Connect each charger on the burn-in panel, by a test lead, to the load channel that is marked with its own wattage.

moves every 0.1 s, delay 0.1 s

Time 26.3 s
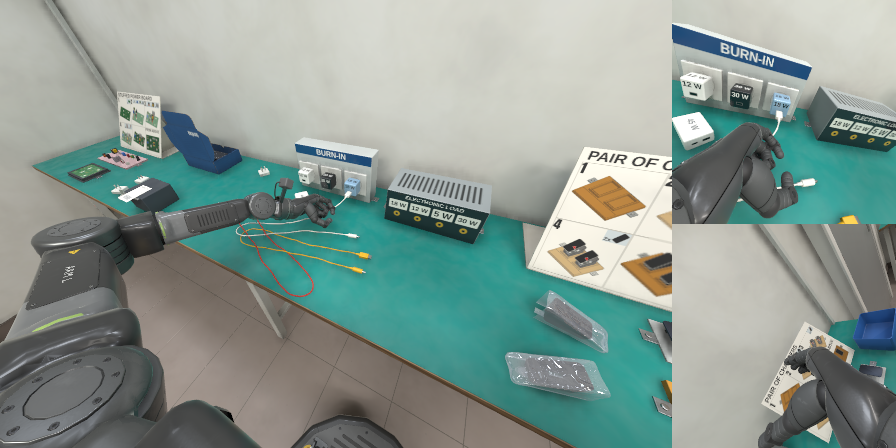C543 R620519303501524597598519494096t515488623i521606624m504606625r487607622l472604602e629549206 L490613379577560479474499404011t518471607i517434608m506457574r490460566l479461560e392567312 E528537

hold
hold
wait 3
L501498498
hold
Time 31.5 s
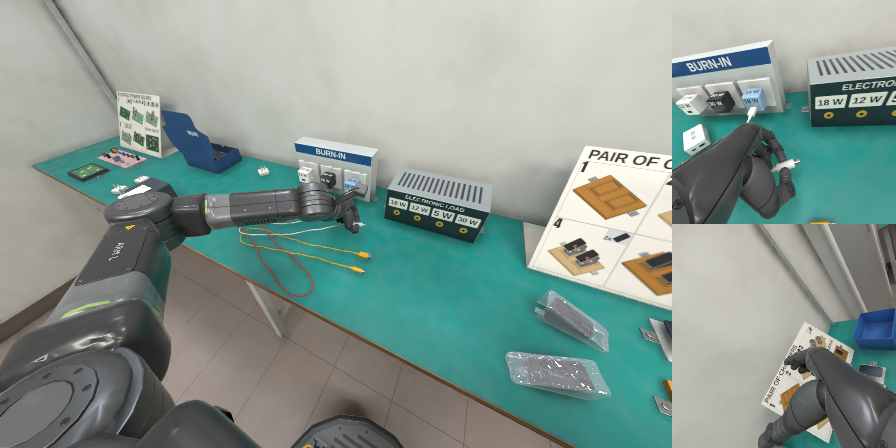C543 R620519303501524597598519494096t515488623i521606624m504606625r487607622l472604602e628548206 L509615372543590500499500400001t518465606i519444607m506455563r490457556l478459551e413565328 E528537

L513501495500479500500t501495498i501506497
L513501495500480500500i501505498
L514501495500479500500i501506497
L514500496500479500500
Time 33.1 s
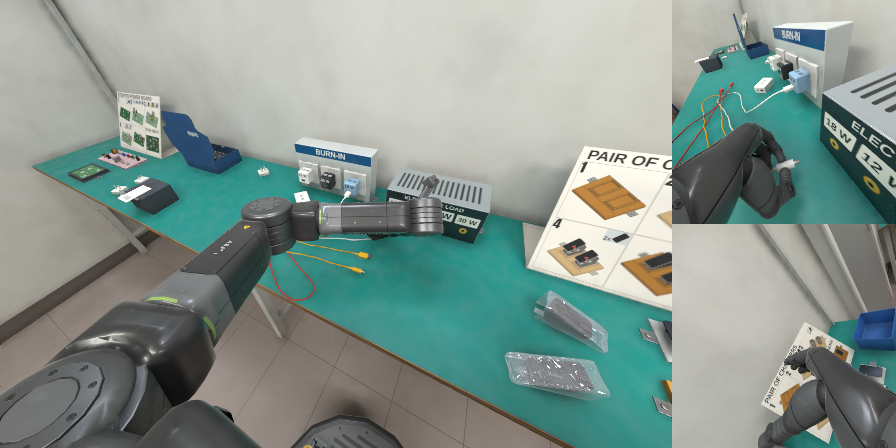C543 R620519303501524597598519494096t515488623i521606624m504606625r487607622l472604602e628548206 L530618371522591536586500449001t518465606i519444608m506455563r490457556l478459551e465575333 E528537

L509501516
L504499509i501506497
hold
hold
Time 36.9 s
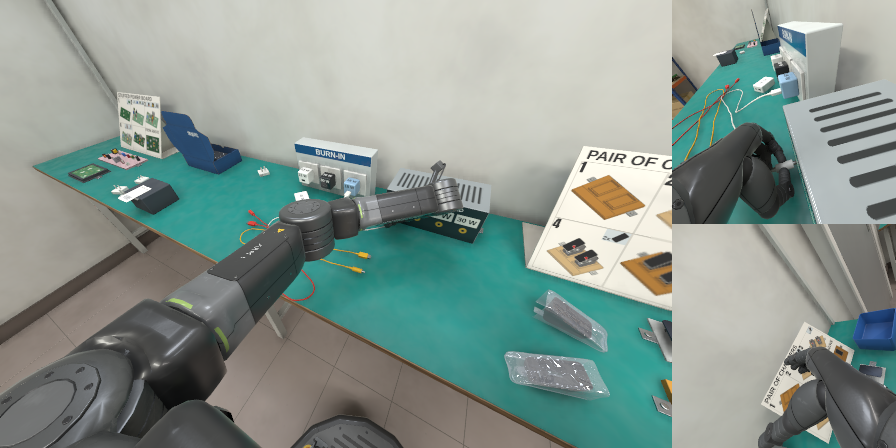C543 R620519303501524597598519494096t515488623i521606624m504606625r487607622l472604602e628548206 L537619385515590540593500464000t516465606i519445608m506455563r490457556l478459551e481573328 E528537

L501499505504498497500e503498500
L502498505501496499500e511495496
L502497505496495502500e521494493
L502495506491496505500
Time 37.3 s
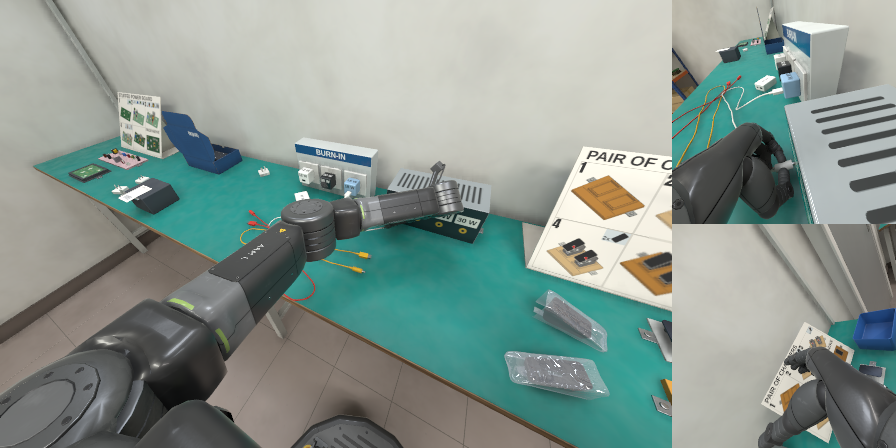C543 R620519304501524597598519494096t515488623i521606624m504606625r487607622l472604602e629549206 L538619385515589542595500467000t516465606i519444608m506455563r490457556l478459551e482573328 E528537

L501495507490500505500
L500496506493504503500
L499498505500505499500
L499499504507503496500
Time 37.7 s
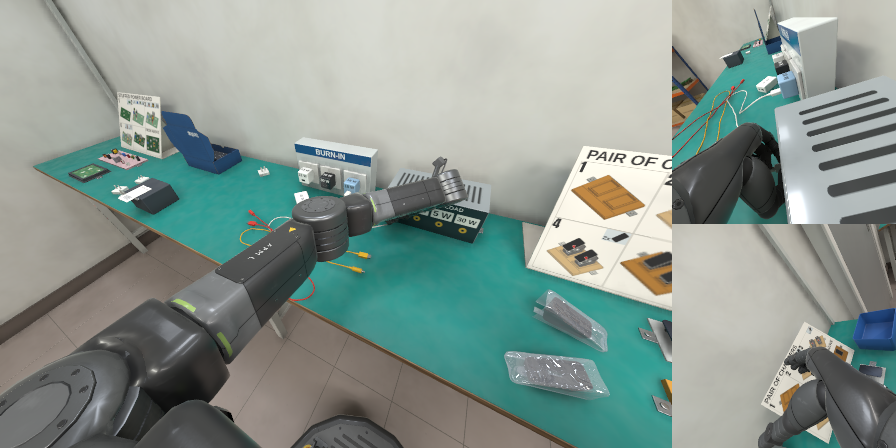C543 R620519303501524597598519494096t515488623i521606624m504606625r487607622l472604602e628548206 L538619386511594533594501466000t516465606i519444608m506455563r490457556l478459551e486570326 E528537

L500500505509501495500
L501500505506499497500
L501499505503499499500
L500498503503501499500
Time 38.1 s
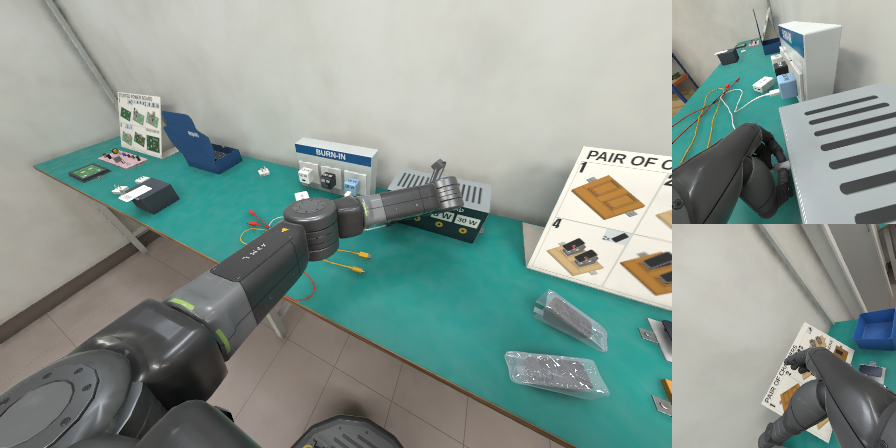C543 R620519303501524597598519494096t515488623i521606624m504606625r487607622l472604602e628549206 L538619387515590541594500466000t515465606i519444608m506455563r490457556l478459551e484572328 E528537

L498498501505503498500
L497498500506504497500
L497498499505504497500
hold
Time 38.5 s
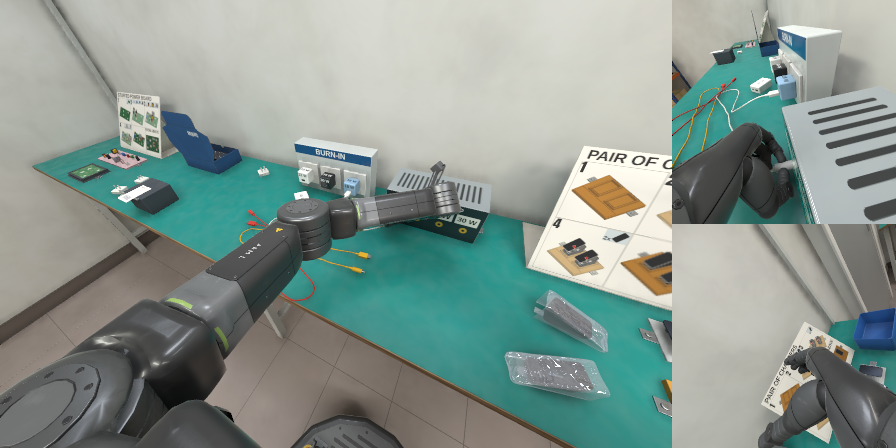C543 R620519303501524597598519494096t515488623i521606624m504606625r487607622l472604602e628548206 L538619386519587545592500461000t516465606i519445608m506455563r490457556l478459551e478573329 E528537

hold
hold
Lt506481489i504517489
hold
L499497500e502507497
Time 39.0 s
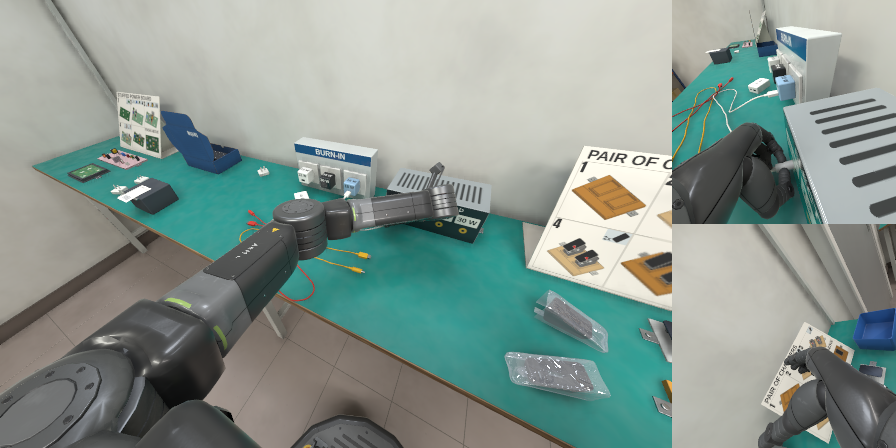C543 R619519303501524597598519494096t515488623i521606624m504606625r487607622l472604602e628548206 L537619386520587546592500460000t517465606i519445608m506455563r490457556l478459551e477573329 E528537

Le503516494
Le504523491
Le505524490
Le506524489
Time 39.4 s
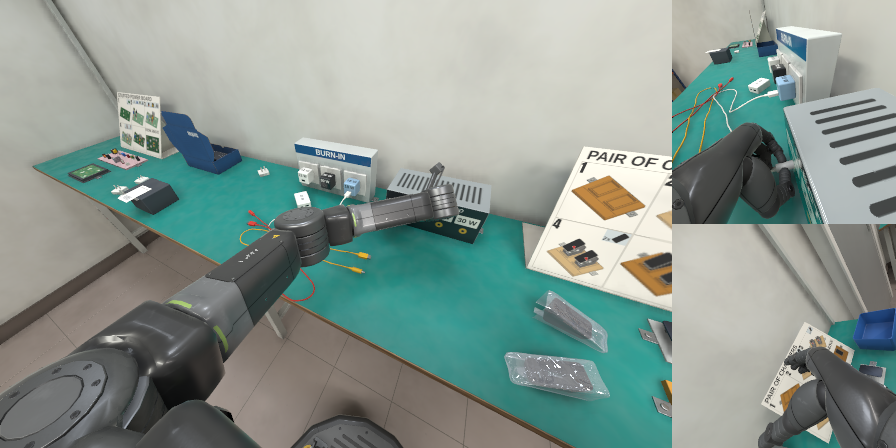C543 R619519303501524597598519494096t515488623i521606624m504606625r487607622l472604602e628549206 L538619386520587545592499460000t517465607i519445608m506455563r490457556l478459551e478581327 E528537

Le508523488
Le509522487
Le510521485
Le511519484
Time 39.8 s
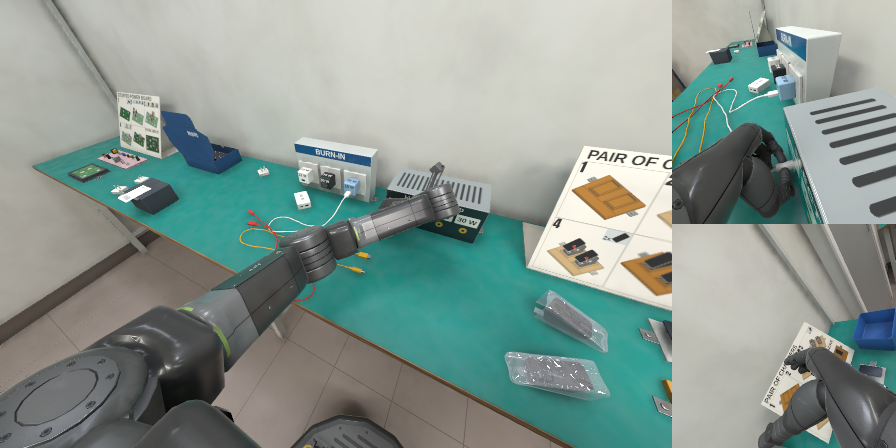C543 R619519303501524597598519494096t515488623i521606624m504606625r487607622l472604602e628548206 L537619386520587545592499460000t517465607i519445608m506455563r490457556l478459551e479587323 E528537

Lt503488494i502511494e511515486
L499498501t500498499i500502499
L500498502t500501500i500499500
Lt500502500
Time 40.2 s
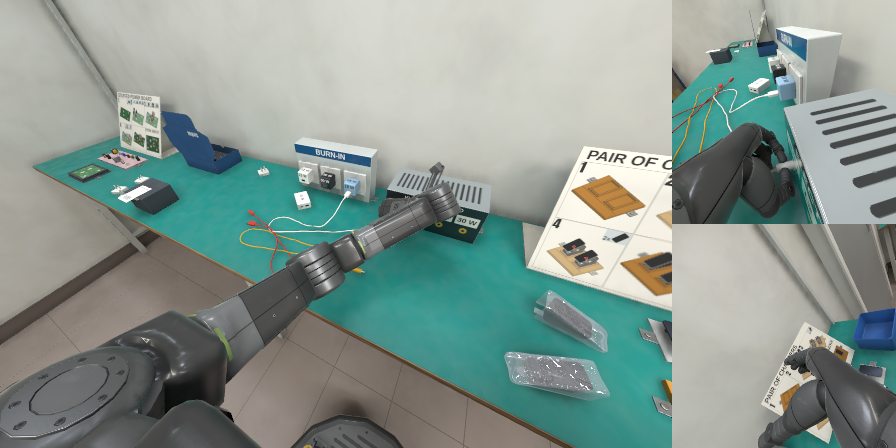C543 R619519303501524597598519494096t515488623i521606624m504606625r487607622l472604602e628548206 L537619386520587546592499460001t517466607i519444609m506455563r490457556l478459551e483593319 E528537

Lt501502500i500498499
Lt500503501i499498500
L498495498t500507500i498490499m500501503r500502502l500501502
L496485495501500500500t500509500i499490500m500501506r500501504l501503503
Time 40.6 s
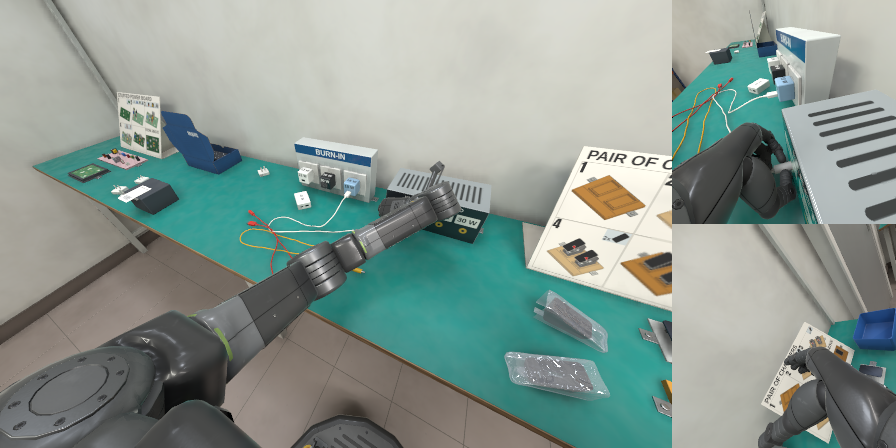C543 R619519303501524597598519494096t515488623i521606624m504606625r487607622l472604602e628548206 L538619386520587546592500461006t517469607i518442608m506455563r490457556l478459551e483593319 E528537

L493476490504502498500t500505499r500503504l500502505
L488473481508504496500t500500499m500500506r500501505
L483477475511508494500m500500506r500500504l500500502
L480482474511512494500t500499500r500500504l501500502
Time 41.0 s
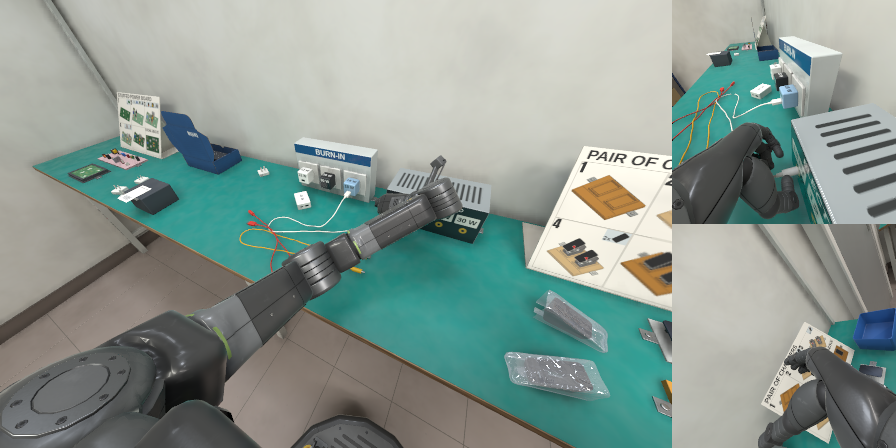C543 R619519303501524597598519494096t515488623i521606624m504606625r487607622l472604602e628548206 L535610382524583551590499457015t517474606i518432608m506456570r490460562l478461556e475597320 E528537

L478487478509515494500r500500502e456525497
L479492485505518495500m500500501r500500502l501500502
L479495490502520496500r500500502
L480497493501521497500l500500502
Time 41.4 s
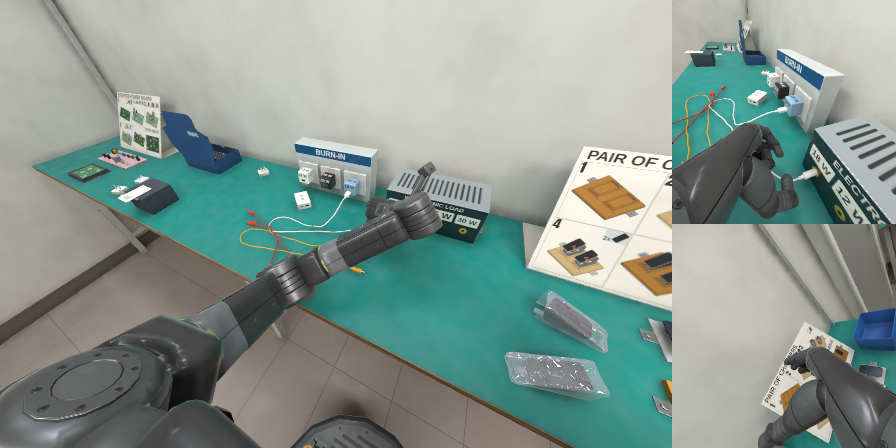C543 R619519303501524597598519494096t515488623i521606624m504606625r487607622l472604602e628549206 L529606375541575552580498440015t517474606i518432608m506456574r490459565l479461558e458605319 E528537

L480497492501521497500
L480497492501520497500
L480496492502520496500
L480497493502521496500e448498495
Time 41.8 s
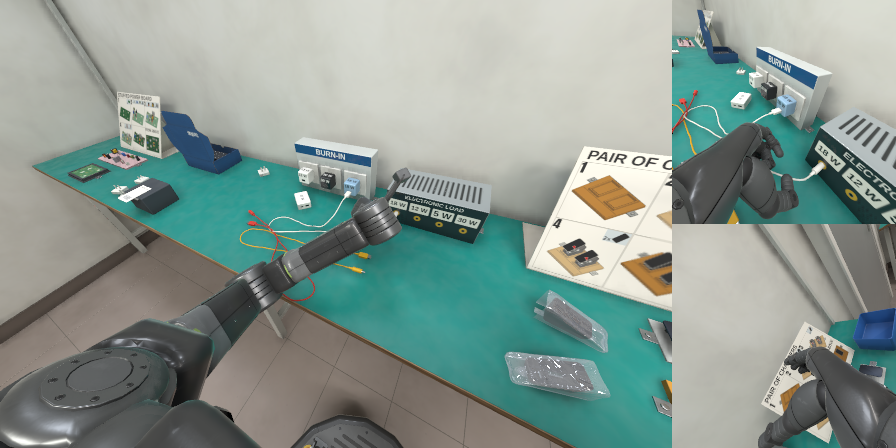C543 R620519303501524597598519494096t515488623i521606624m504606625r487607622l472604602e628549206 L522605371556573540561496421015t517474606i518432608m506456574r490460566l479461560e441607317 E528537

L480497493501521496500e448494494
L480497494501521497500e448490492
L481497493501521497500e450488490
L481497493501521497500
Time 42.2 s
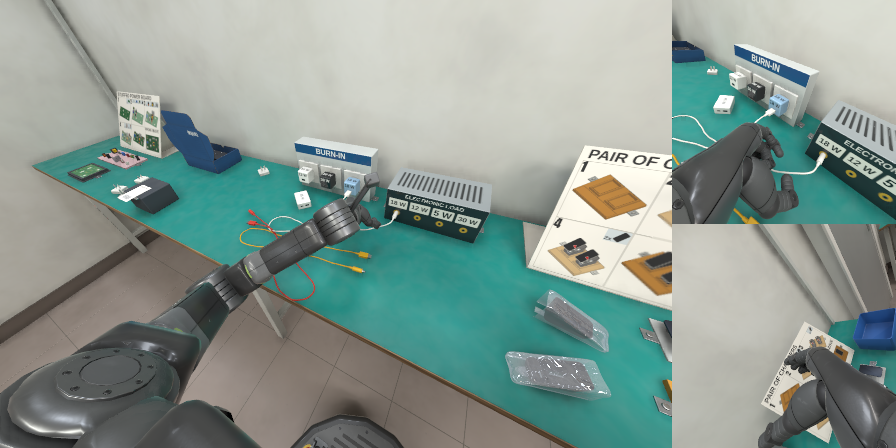C543 R620519303501524597598519494096t515488623i521606624m504606625r487607622l472604602e628548206 L516604368568569524538496407015t517474606i518432608m506456574r490460566l479461560e422604314 E528537

L481498493501520496500
L481499493501520496500
L482502493501521496500
L482505493501521497500
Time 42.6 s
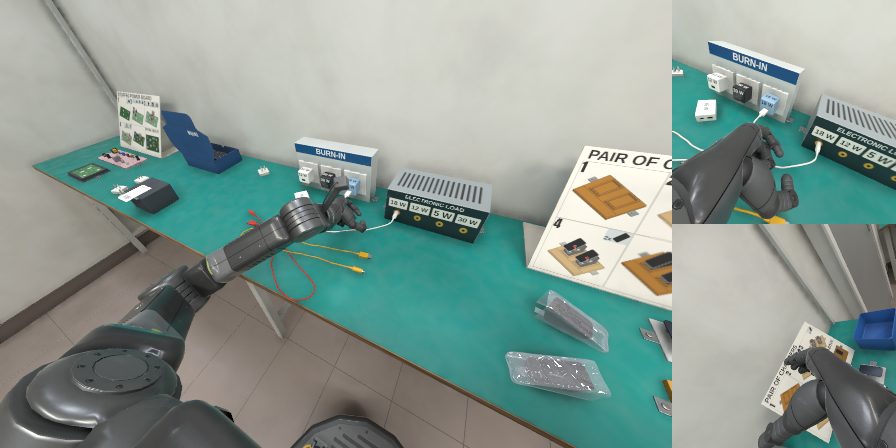C543 R620519303501524597598519494096t515488623i521606624m504606625r487607622l472604602e629548206 L509603365575566506512496401015t517474606i518432608m506456574r490460566l479461560e405597310 E528537

L482509493501521496500
L482514493501521496500
L483516493501520496500
L484516494501518497500
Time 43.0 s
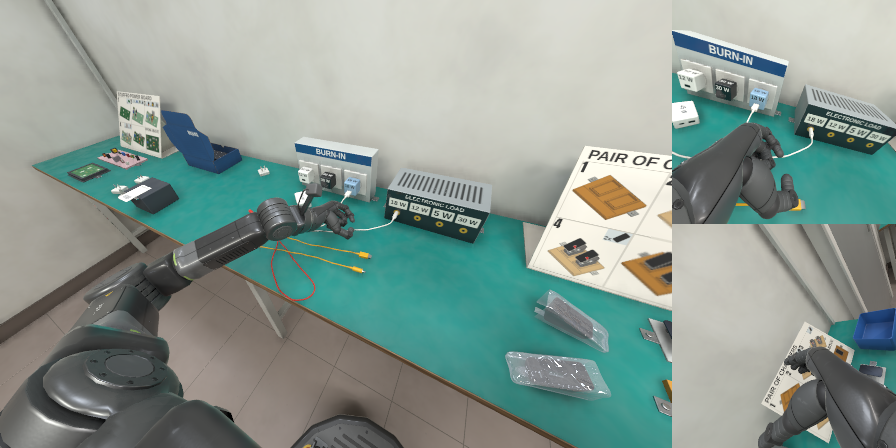C543 R620518303501524597598519494096t515488623i521606624m504606625r487607622l472604602e629548206 L503607362577563486484497401015t517474606i518432608m506456574r490460566l479461560e393587306 E528537

L486514495501516497500
L489511496501513498500e493487499
L492507497501509498500e496493499
hold
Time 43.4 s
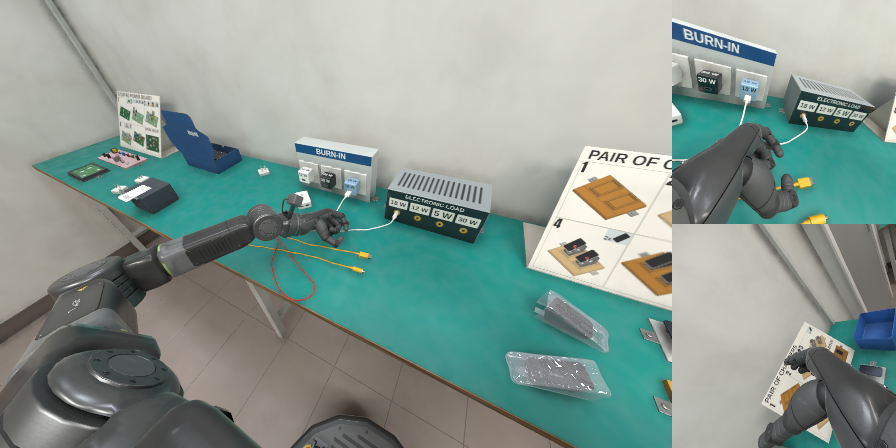C543 R620519303501524597598519494096t515488623i521606624m504606625r487607622l472604602e629548206 L498613360575560472465500406015t517474606i518432608m506456574r490460566l479461560e389582305 E528537

hold
L500499499
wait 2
L503502497501500503500
L507504496503500507500
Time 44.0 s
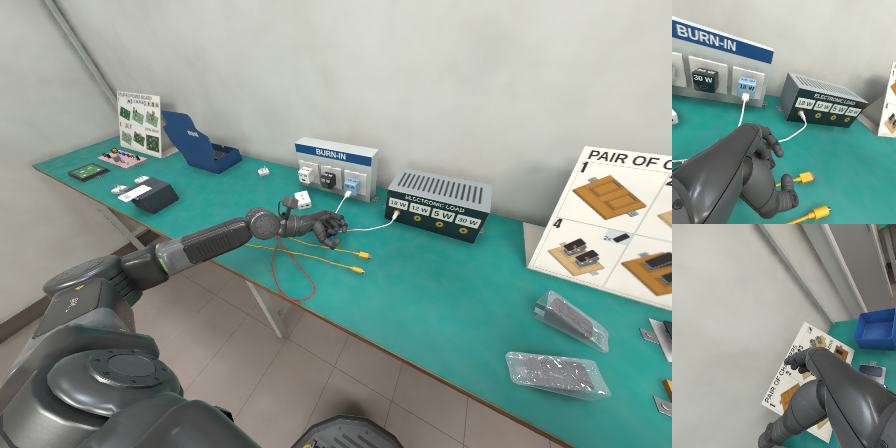C543 R620519303501524597598519494096t515488623i521606624m504606625r487607622l472604602e629548206 L498613359575560471463500407015t517474606i518432608m506456574r490460566l479461560e389582305 E528537

L512506494504500511500
L515508494505500514500
L517510492506499516500
L518512492507499518500
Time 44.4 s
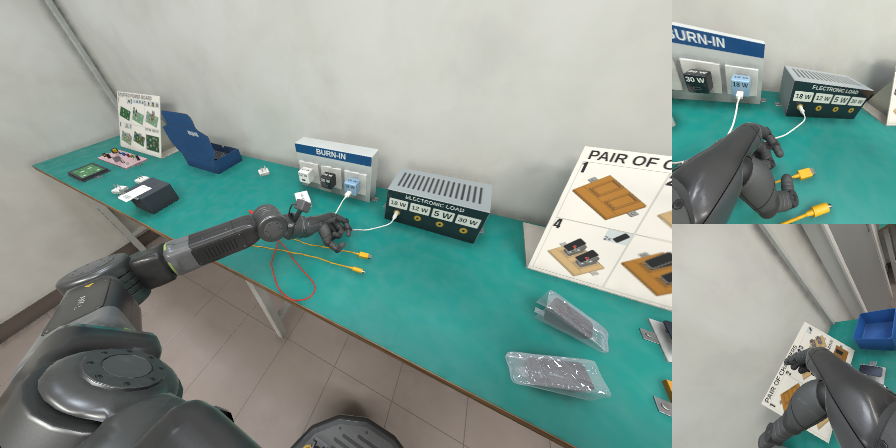C543 R620519303501524597598519494096t515488623i521606624m504606625r487607622l472604602e629548206 L502617357565571474463499407015t517474606i518432608m506456574r490460566l479461560e394585308 E528537

L518511492508499518500
L518511493507499517500
L515510494506499514500
L513511494505499511500
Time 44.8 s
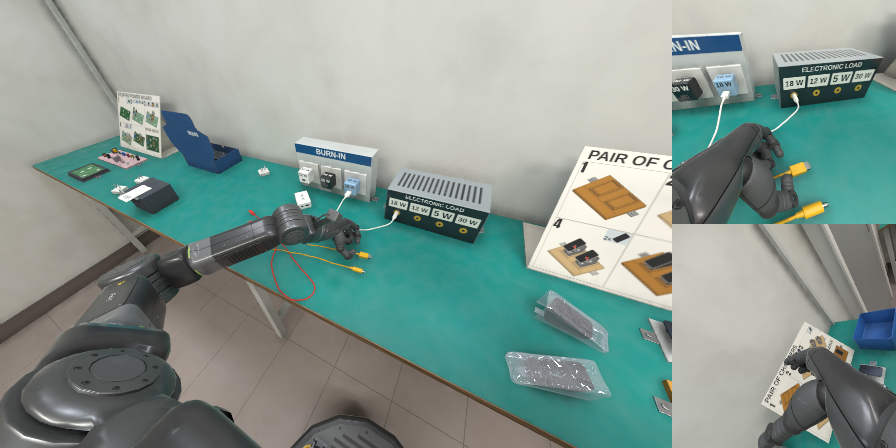C543 R620519303501524597598519494096t515488623i521606624m504606625r487607622l472604602e629548206 L508622355548586482465500406015t517474606i518432608m506456574r490460566l479461560e404591313 E528537

L508513495503500508500
L505513497
L501510499
hold
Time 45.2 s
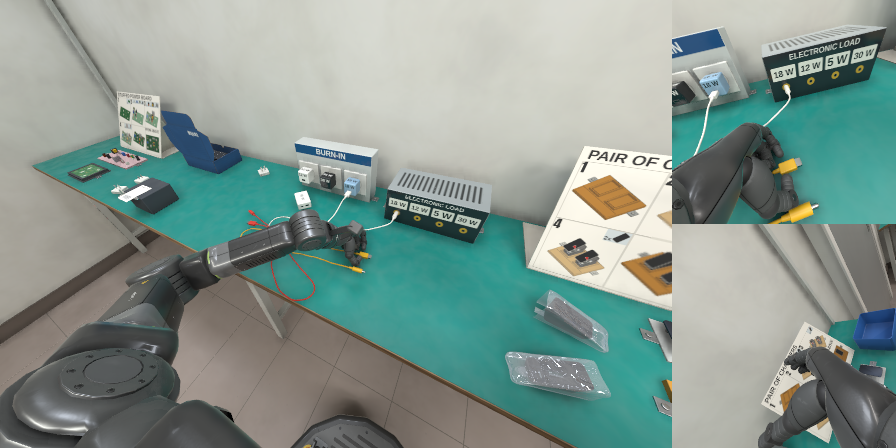C543 R620519303501524597598519494096t515488623i521606624m504606625r487607622l472604602e628548206 L510627354540591485465500406015t517474606i518432608m506456574r490460566l479461560e408594314 E528537

hold
Li499500500
hold
Lt500496500i500505500
hold
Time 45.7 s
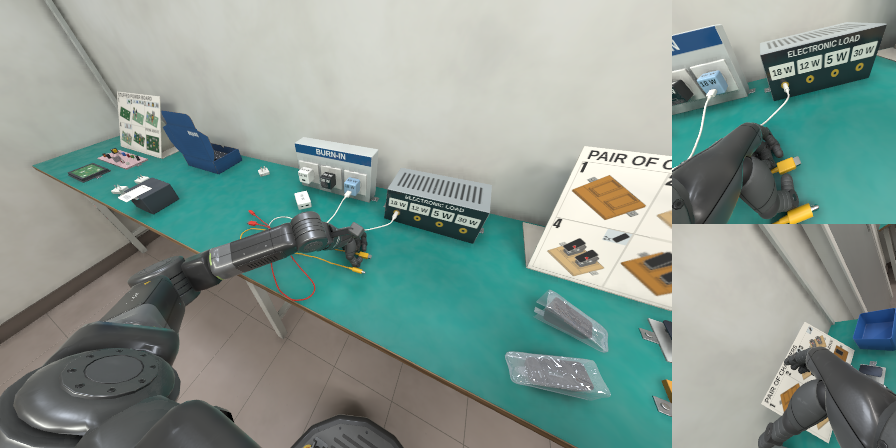C543 R620519303501524597598519494096t515488623i521606624m504606625r487607622l472604602e629549206 L511627354540591485465500406014t517474606i517433608m506456574r490460566l479461560e408594314 E528537

Lt500496500
Lt500497500i501505500
Li501505500
Lt500498500i501505500
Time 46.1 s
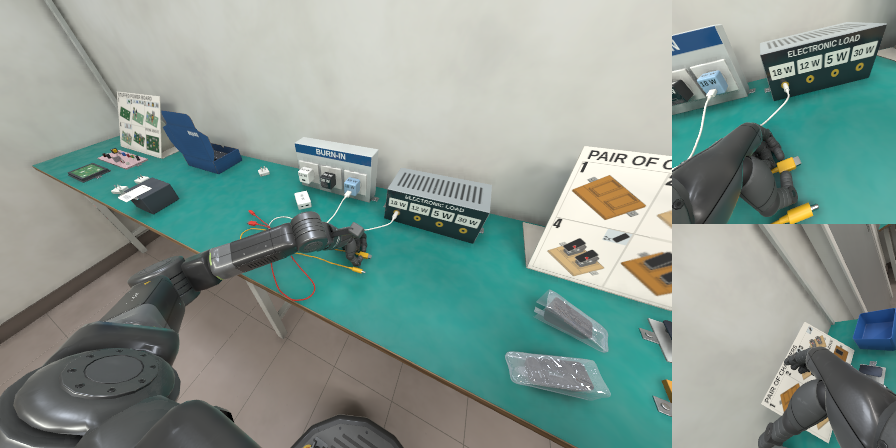C543 R620519303501524597598519494096t515488623i521606624m504606625r487607622l472604602e629549206 L511627354540591485465500406007t518470606i518438608m506456574r490460566l479461560e408595314 E528537

Lt500497500i500505500
Lt500498499i500503498l500500499
Lt500493497i501507496m500500497r500500497l501499498
L499501499t501488494i502511493l501500497
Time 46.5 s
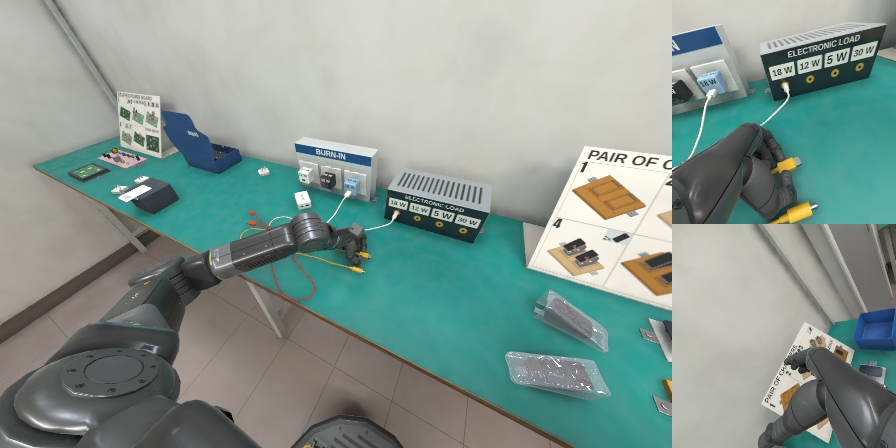C543 R620519303501524597598519494096t515488623i521606624m504606625r487607622l472604602e629548206 L511627354540591485465500406005t518468606i518441608m506456574r490460566l478461559e408595314 E528537

Lm500500497r500500497l501499497
Lt501487494i503513493m500500497r500500497
Lm500500497r500500497l500500498
Li502514493m500500497r500500497l500500498
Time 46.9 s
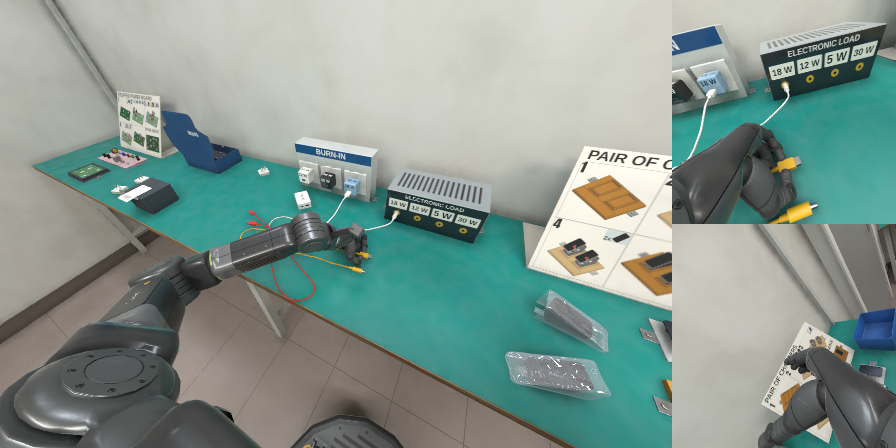C543 R620519303501524597598519494096t515488623i521606624m504606625r487607622l472604602e629548206 L511628354540591485465500406004t518467606i523441608m507456569r490460562l479460556e408595314 E528537

Lm500500497r500500497l500500498
hold
L499496500i495513492m500500497r500499497l500499498
L499485500
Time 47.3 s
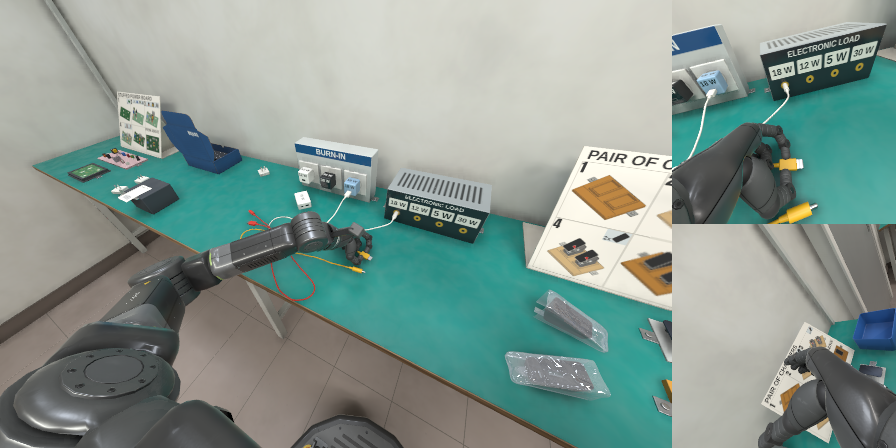C543 R620519303501524597598519494096t515488623i521606624m504606625r487607622l472604602e629549206 L511627354540591485465500406003t517467607i525442609m507456566r490459559l479460553e408594314 E528537

L497472502501498500500t503489494m500500497l500499498
L492460506501495500500t503493496i499509494m500499498r499499498e496482508
L484458513500490500500t502496497i499507496l500499499
L476464521500485499500r500499499
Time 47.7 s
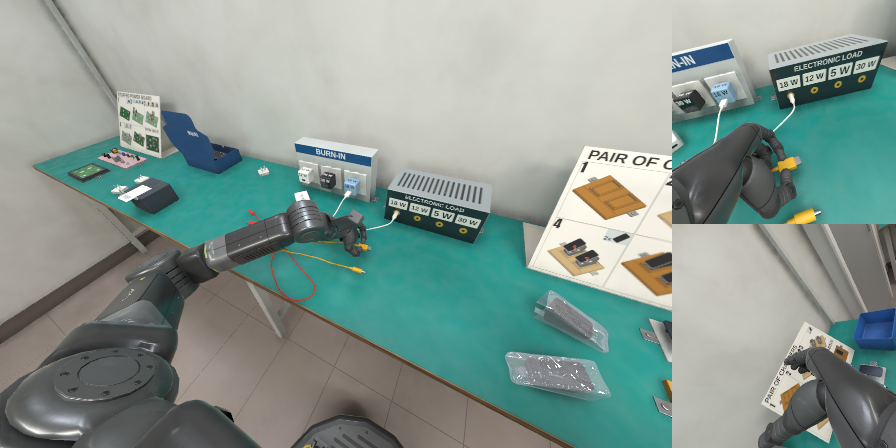C543 R620519303501524597598519494096t515488623i521606624m504606625r487607622l472604602e628549206 L508615357540591488471501404004t519467607i519441609m507455563r490458556l478459551e407589316 E528537

L471474526500481500500r500498500
L469481529500479500500
L468484530500478500500
L468489529500478500500
